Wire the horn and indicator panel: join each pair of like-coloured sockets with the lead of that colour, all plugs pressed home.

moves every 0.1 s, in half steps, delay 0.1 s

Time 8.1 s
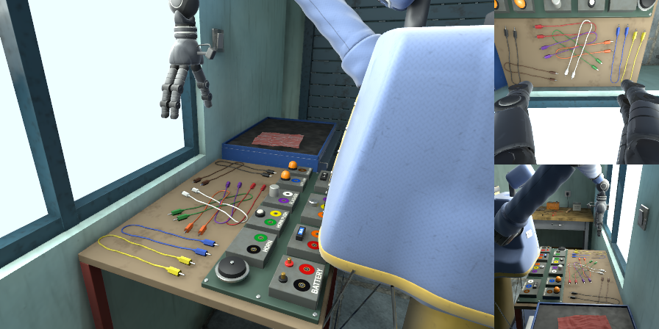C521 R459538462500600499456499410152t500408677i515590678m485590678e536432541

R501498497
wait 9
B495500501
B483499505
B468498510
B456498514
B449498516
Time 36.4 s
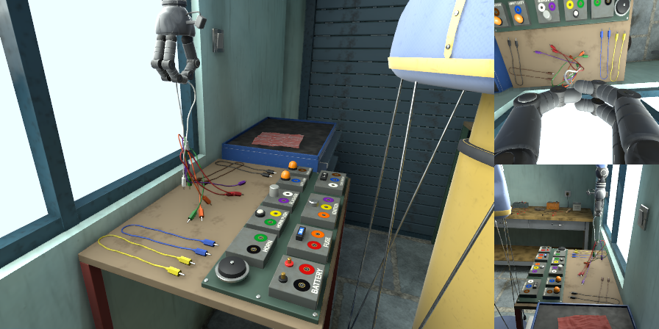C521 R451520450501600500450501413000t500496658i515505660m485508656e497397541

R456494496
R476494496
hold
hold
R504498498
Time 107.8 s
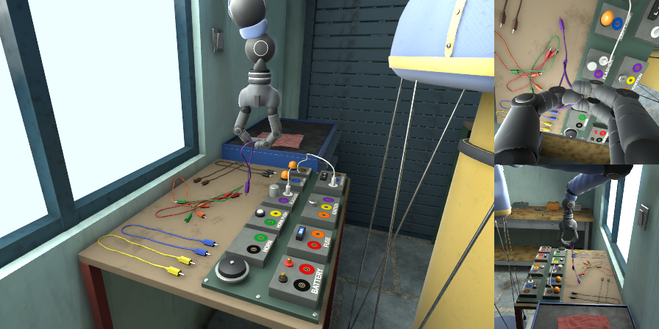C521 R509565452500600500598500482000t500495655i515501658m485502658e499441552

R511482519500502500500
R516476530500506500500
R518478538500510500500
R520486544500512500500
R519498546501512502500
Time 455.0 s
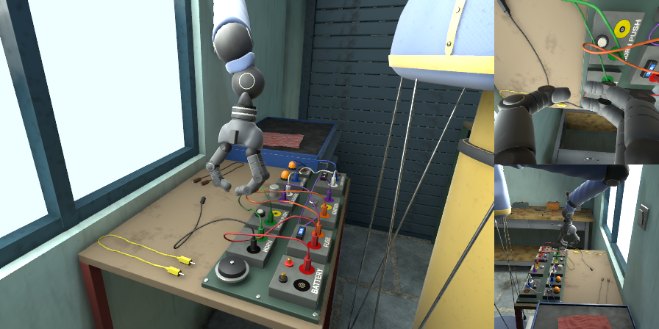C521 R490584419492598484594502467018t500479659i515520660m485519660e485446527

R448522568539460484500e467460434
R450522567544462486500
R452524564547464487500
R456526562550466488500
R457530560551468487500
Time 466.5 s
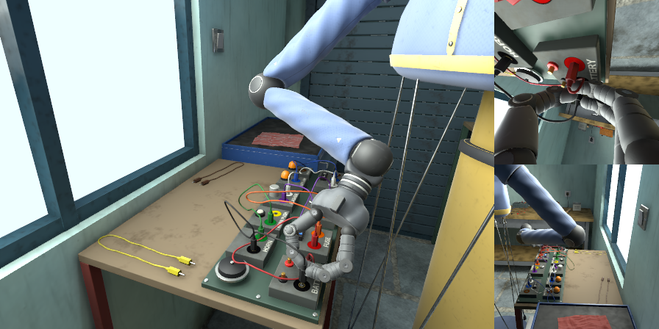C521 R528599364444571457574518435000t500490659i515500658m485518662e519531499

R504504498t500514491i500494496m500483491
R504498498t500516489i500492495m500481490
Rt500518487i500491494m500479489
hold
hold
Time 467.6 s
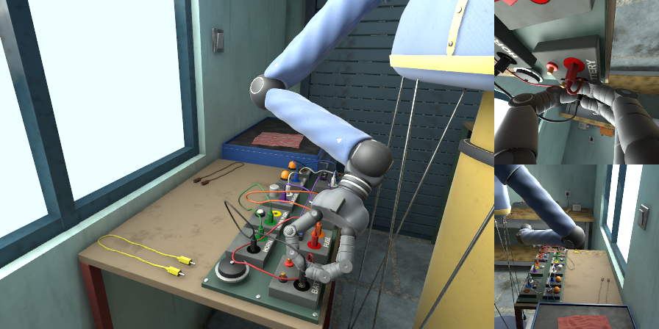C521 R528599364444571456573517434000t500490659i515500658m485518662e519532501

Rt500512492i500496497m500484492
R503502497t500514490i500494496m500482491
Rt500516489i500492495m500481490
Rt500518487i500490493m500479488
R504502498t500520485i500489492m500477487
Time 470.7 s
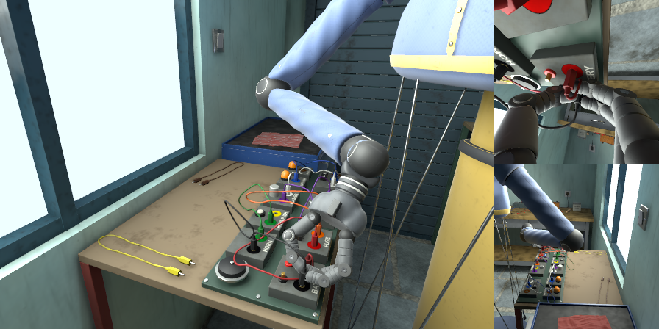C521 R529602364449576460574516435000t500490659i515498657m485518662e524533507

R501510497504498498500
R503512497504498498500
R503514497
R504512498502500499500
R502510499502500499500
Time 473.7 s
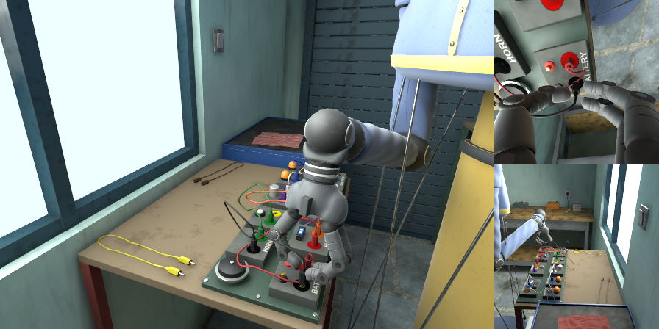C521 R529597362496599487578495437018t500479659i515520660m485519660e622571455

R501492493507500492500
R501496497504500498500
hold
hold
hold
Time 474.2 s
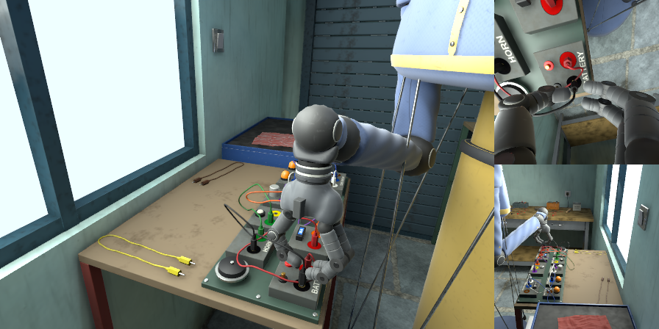C521 R529596362500600490577494437018t500479659i515520660m485519660e620570452

hold
hold
hold
R501500497
hold
R501498497
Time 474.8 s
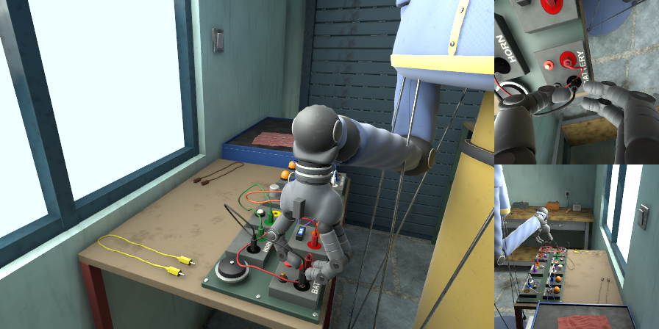C521 R529597361500600490577494437018t500479659i515520660m485519660e619571452

hold
hold
R502498495502486504500t500494500i500506500m500506500
R500500491504468509500
R500502485509450514500
R502502481512438516500
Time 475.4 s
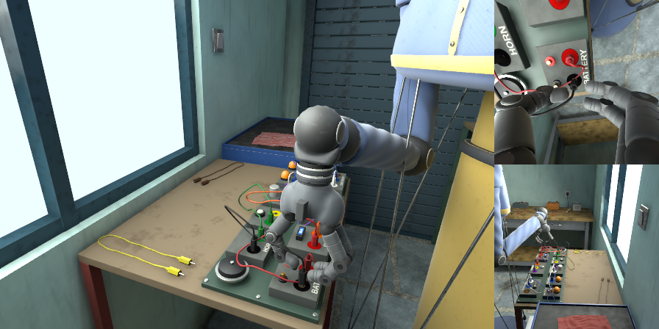C521 R528597360496600492587499451028t500474659i515524660m485524660e616571454

R504502480511430519500t500499500
R505504482511426519500t500499500
R506502484510436517500
R508504488508450512500
R505512491505470506500
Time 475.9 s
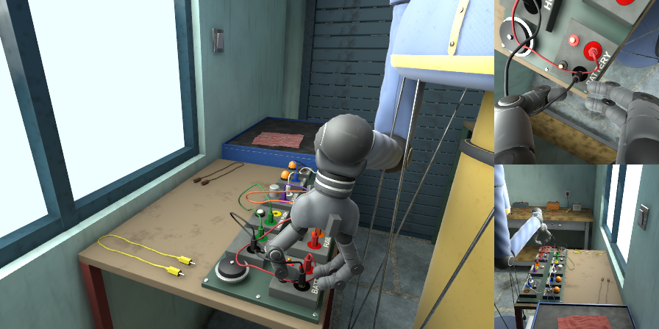C521 R529598356483599496598517508030t500473659i515525660m485525660e607571460

R505518496
R504522498
R502520499
R498512505
R497502512
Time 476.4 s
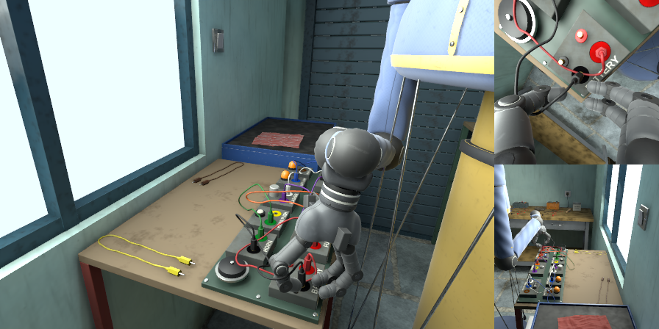C521 R529603355481598496596519521030t500473659i515525660m485525660e604571464

R498498514
R498498514
R496500515
R496498515
R495498513
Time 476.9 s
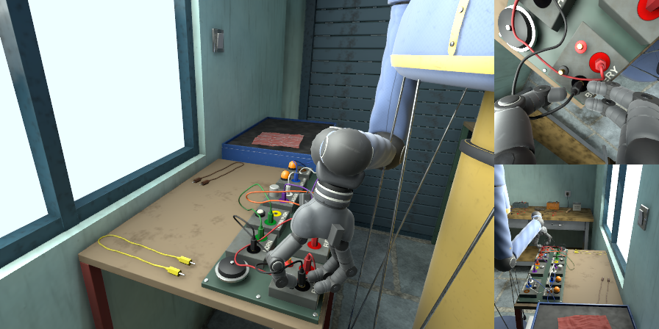C521 R527604360481598496596519521030t500473659i515525660m485525660e607572466

R496498511
hold
hold
hold
R500492500
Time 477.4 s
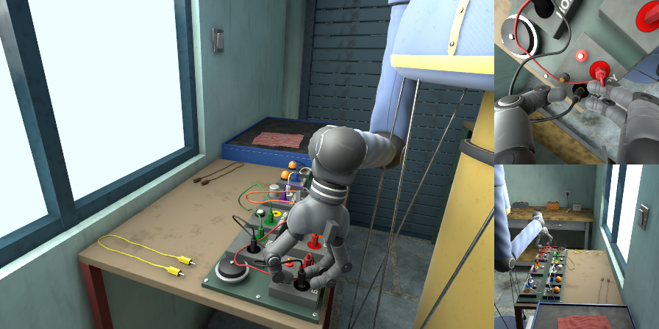C521 R527603362481598496596519521030t500473659i515526660m485525660e607572467

R498486501
R500480500
R502474499t500501500
R505472496t500503499i500497499m500498499
R506472495499502498500t500504500i500497500m500497500
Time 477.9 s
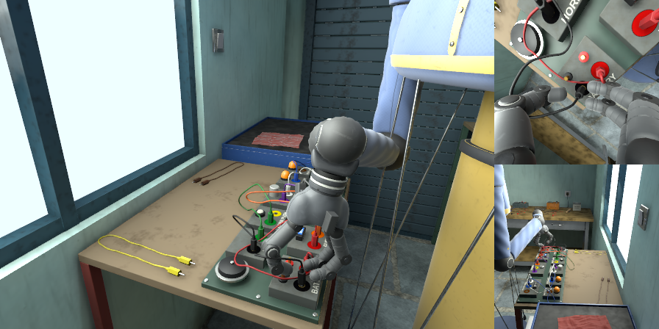C521 R526598362481598496596519521029t500474658i515525660m485525660e609572464

R505482497497512484500t500504500i500495500m500496500
R507494501496520473500t500503499i500497499m500497500e572490403
R510498498497516479500t500510495i500491496m500492497e535492446
Rt500500499i500498500m500499500e489502510
Rt500505498i500494498m500494498e468506535
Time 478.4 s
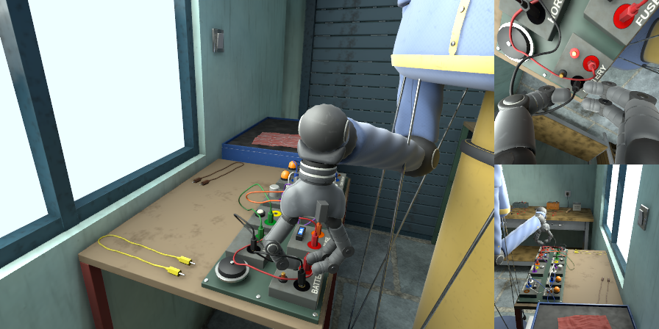C521 R528596362495600494599505510013t500482656i515517658m485518658e619570451

Rt500496503i500503502m500502502e468506537
Re469504534
R504500498500504496500t500497502i500503502m500502502e485500511
R505500497497512484500e521496459
R508498498494516478500
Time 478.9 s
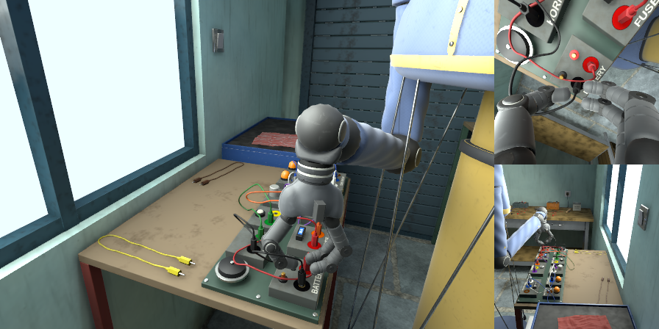C521 R528596363501600493600500505018t500479658i515520660m485519660e616571453

R508498498499510487500
hold
hold
R500498500500500500500
hold
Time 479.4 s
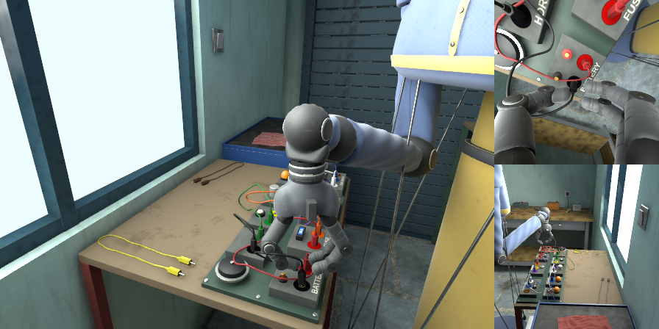C521 R529596363506599492600494501018t500479658i515520660m485519660e619570448

hold
R507500497
R511500499
R509502500
R504504498
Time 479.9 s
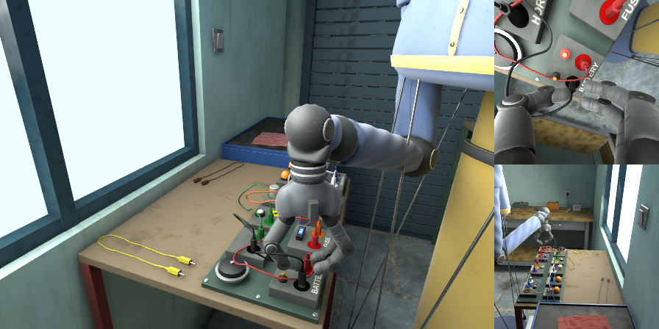C521 R530596363506600492600494501018t500479658i515520660m485519660e619570449

R504508498
R504510498
R502510499t500501501
R501510497t500500502
R501510497
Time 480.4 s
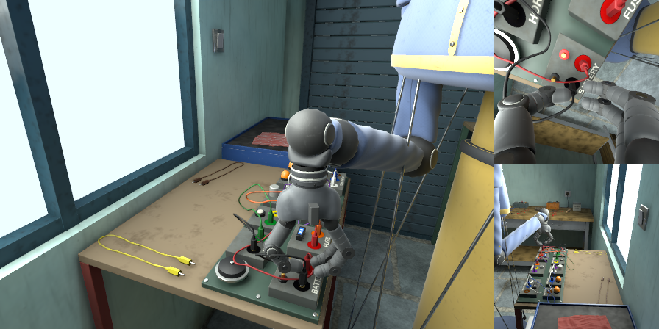C521 R530598362506600492600494501016t500481656i515520660m485519660e620570450

R502512499t500497504
R502514499
R502514499t500495506
Rt500494507
Rt500493508
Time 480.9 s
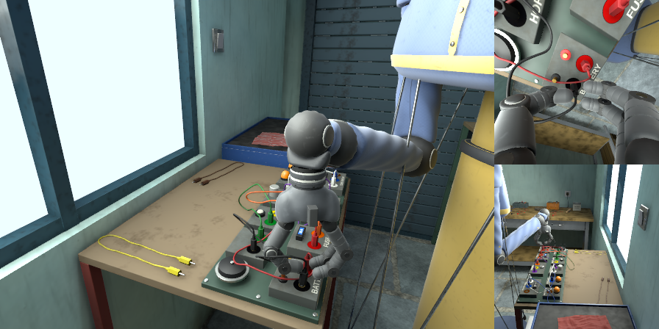C521 R530599363506600492600495501014t500483655i515520660m485519660e619570450

Rt500492508
Rt500491509
Rt500490509
R504516500t500490509
R504522500501498497500t500490509
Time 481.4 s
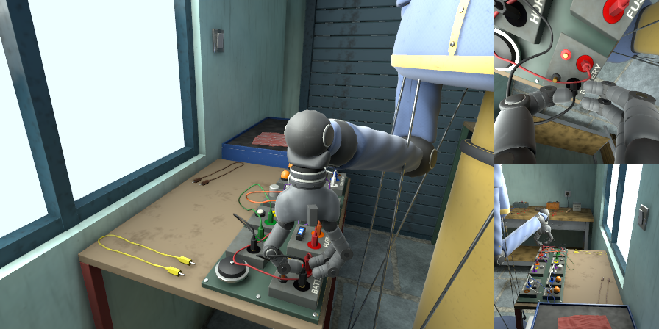C521 R530599363505600492600495501017t500480658i515520660m485519660e619570450

R504520500t500491508
R504520500t500490508
Rt500490509
R504520500t500489509
Rt500489510
hold
Rt500488510
R504512500
R502502499t500487511
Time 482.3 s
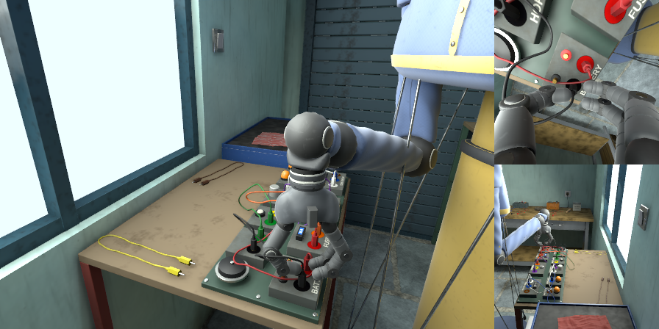C521 R530599363505600492600495502017t500480657i515520660m485519660e619570450

R500502500
hold
Rt500504496
Rt500509492
R502496499t500509492
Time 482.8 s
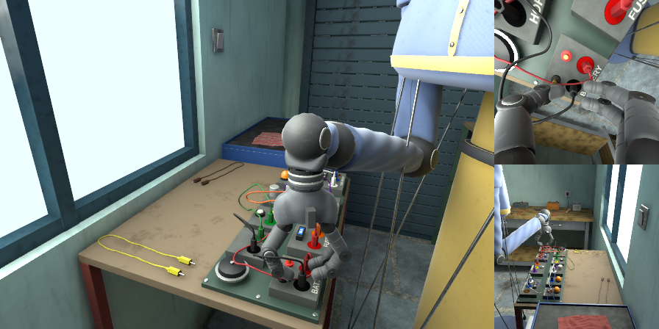C521 R529600363507599492600493502025t500472665i515520660m485519660e620570449

hold
hold
hold
hold
R497486499501500502500
R494474496
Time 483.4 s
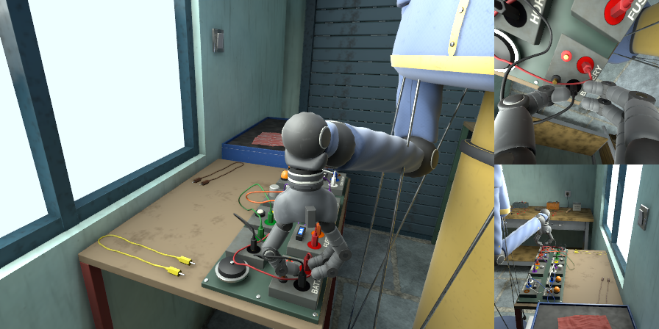C521 R529599363507599492600493502019t500478659i515520660m485519660e620570449

R494466496499500503500
R497460497
R500452500501502506500
R502446499499504512500e475504527
R504440500495514518500
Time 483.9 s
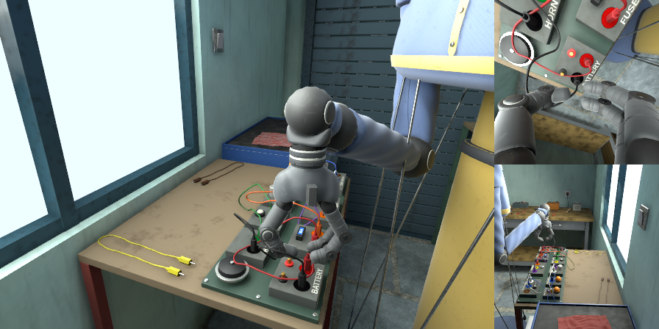C521 R528588363502600492600498501018t500478659i515520660m485519660e617570448

R504434500493526523500
R499434503490540522500
R489438505486554522500
R478444510480562518500
R471450513475566514500
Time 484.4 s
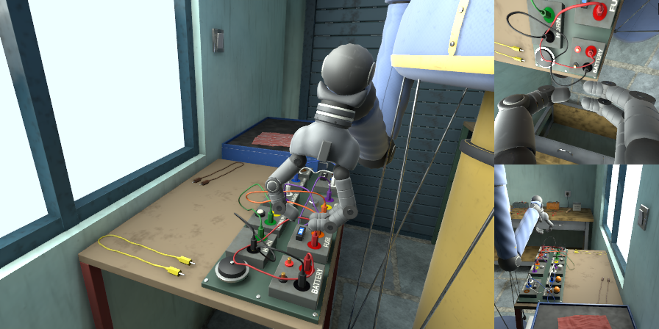C521 R525570364476596488591518464018t500478659i515520660m485519660e599571468

R474460510478556510500
R479472507483540506500
R488482503490522502500
hold
hold
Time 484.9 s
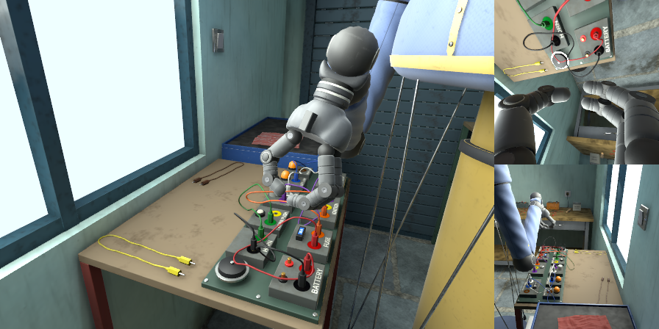C521 R519562366464592485569516429018t500478659i515520660m485519660e581568481

R502500499500500500500
hold
hold
R498498496
R496498495499502503500
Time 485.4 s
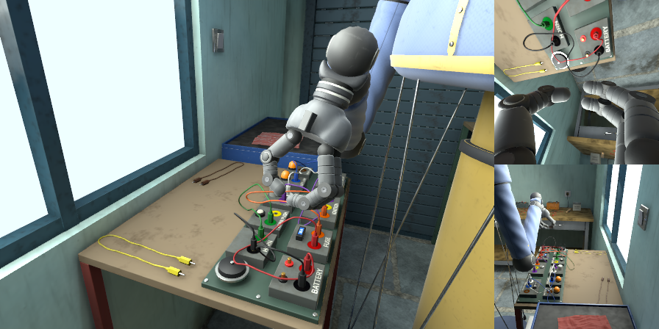C521 R518562366464592485569515429018t500478659i515520660m485519660e581568481

R493500494497502503500
R489500496497504503500
R485500496498506505500
R481498493496506506500
R479500492494506507500e482494513
